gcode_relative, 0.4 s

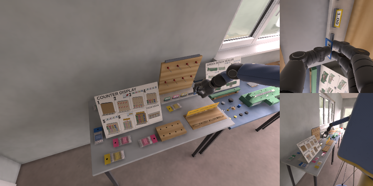R 821 -536 882, 48 6 -88, 84 25 48, 0, tips 0 1 171, 15 20 180, -15 20 181. Base. Camera 138 -16 1595, 71 -5 -70, -8 -100 -1

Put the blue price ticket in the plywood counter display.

G91 G1 X45.8 Y5.5 Z-21.4 A-2.2 B1.0 C-0.1 S0.0
